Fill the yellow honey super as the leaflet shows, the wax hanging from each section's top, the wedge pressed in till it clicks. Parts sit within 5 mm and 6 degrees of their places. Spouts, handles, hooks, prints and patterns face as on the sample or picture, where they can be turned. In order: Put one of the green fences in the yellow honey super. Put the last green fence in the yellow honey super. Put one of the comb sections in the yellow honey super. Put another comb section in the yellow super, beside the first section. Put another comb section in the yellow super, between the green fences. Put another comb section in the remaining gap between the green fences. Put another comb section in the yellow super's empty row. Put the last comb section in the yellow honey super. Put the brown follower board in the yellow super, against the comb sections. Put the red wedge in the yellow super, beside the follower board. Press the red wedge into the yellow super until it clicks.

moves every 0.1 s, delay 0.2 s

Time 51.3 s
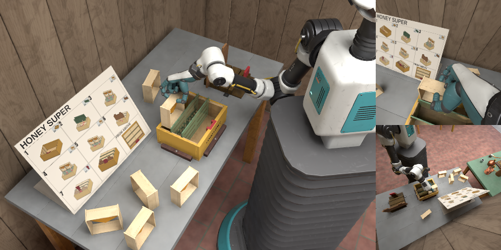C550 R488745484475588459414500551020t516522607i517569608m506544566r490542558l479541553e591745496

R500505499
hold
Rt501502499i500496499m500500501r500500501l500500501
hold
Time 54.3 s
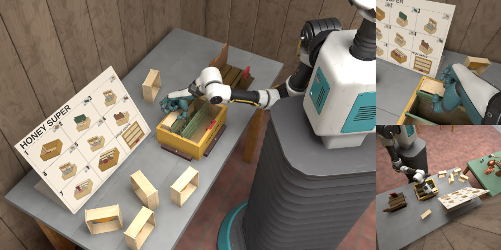C550 R487766483475588459414500551025t517519607i517575608m506543574r490541565l478540558e598747490

R484497535500496500500
R481499544500494500500t500499500i500501500
R479499548500494500500
R478498549500494500500
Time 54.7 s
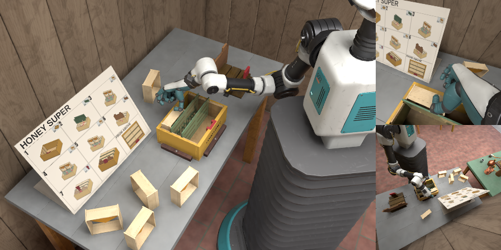C550 R483763494477588458412500547028t516517607i516576608m506543574r490540566l478539559e595742504

R478498548500494500500
R479497549500494500500
R479498549500494500500
R479498549500494501500
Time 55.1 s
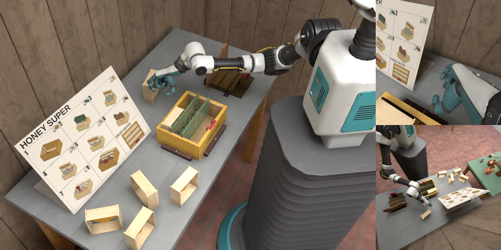C550 R474764514482588455408500538029t516517607i516577608m506543574r490540566l478539559e588731523

R480498545500494501500
R484498538500495500500
R488499529501496500500
R492500519
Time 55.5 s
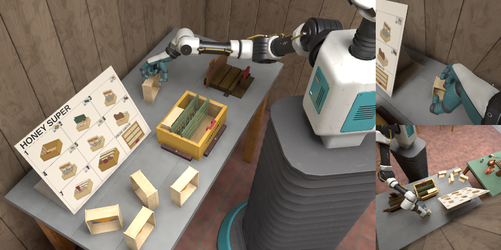C550 R465763533485587453405500531029t516517607i516577608m506543574r490540566l478539559e577722530

R496501510501499500500
R499500503
hold
hold
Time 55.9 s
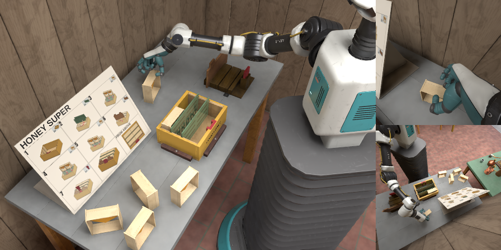C550 R462764540487588453404500528029t516517607i516577608m506543574r490540566l478539559e569718529

hold
R501498499
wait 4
R502497499
hold
hold
hold
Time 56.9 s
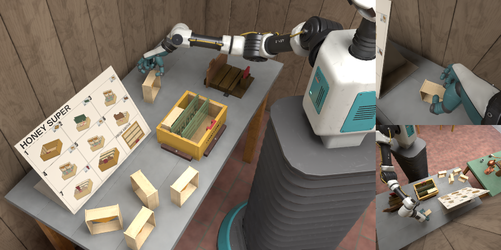C550 R462764540487588454404500528029t516517607i516577608m506543574r490540566l478539559e568718529

R502504500
R502509501
R502512500
R501510499499499501500
R501506499
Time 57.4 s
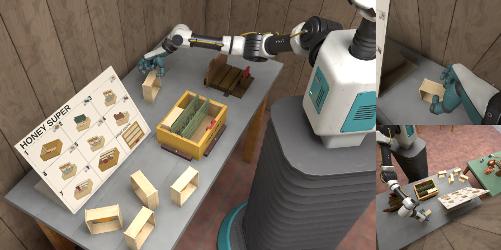C550 R463766541487588454404500528029t516517607i516577608m506543574r490540566l478539559e568718528

R501501499500500500500
hold
Rt501506499i501494500
Rt501513499i501488500
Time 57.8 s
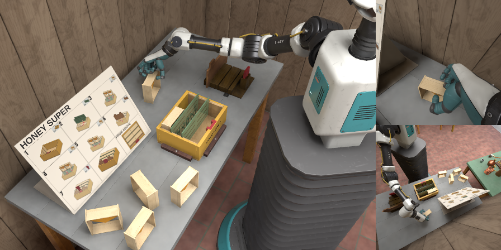C550 R463769541487587453404500527029t516517607i516577608m506543574r490540566l478539559e567719527

Rt501512500i501488500
Rt501506500i500498500
Rt500498499i501498498
Rt500500498i501495497m500500498r500501498l501501498
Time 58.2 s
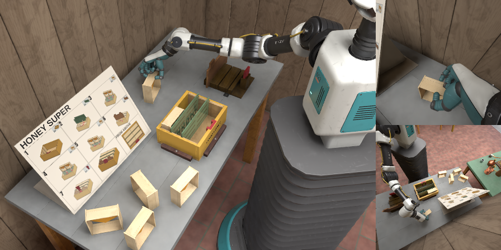C550 R463769541487587453404500527019t517523607i517570609m506543574r490540566l478539559e567719527

Rt499502498i501493497m500500497r500500497
Ri501495498m500500497r500500497l501501497
R501498499t500506498i501493498m500500497r500500497
Rm500500497r500500497l500500498
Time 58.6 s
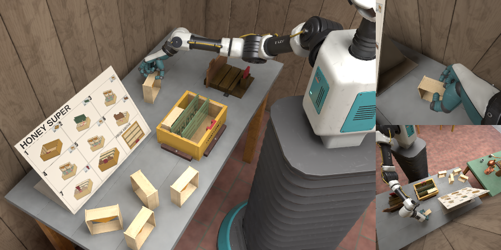C550 R463770541487587453404500527020t517522607i517569607m506544572r490540564l479540558e567719527

Rm500500497r500500497l500500498
Rm500500497r500500497l500500498
R501495499
R501489499m500500497r500501497l500501498
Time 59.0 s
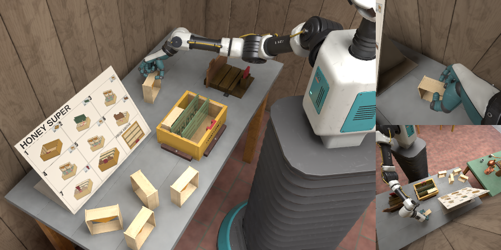C550 R463769541487587453404500527019t517522607i517570608m506544568r490540560l479540554e567719527

R501480498
R503472497
R505464496500499501500m500501498r499501499l500501499
R508458495
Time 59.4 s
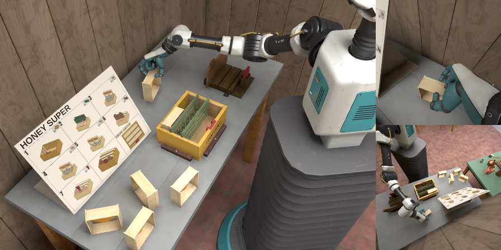C550 R463765541487587453404500527019t517522607i517570608m506544565r490541557l478541552e568718528

R509455493
R509458492500499500500r500502499l500500499
R507464493500498500500
R506471495
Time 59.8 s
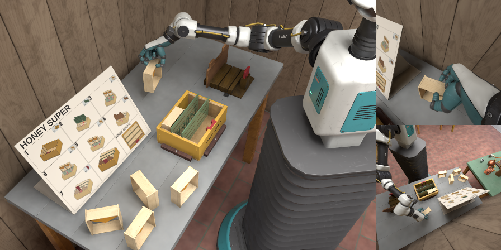C550 R465749539486587453404499527020t517522607i517570608m506545563r490542557l478542551e574713536

R504480496
hold
hold
hold
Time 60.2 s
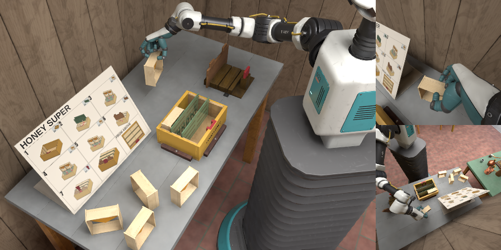C550 R467740537487587453403499525020t517522607i517570608m506545563r490543556l478542551e577707541

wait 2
B500503498
B501512492
B502525484
B503538475
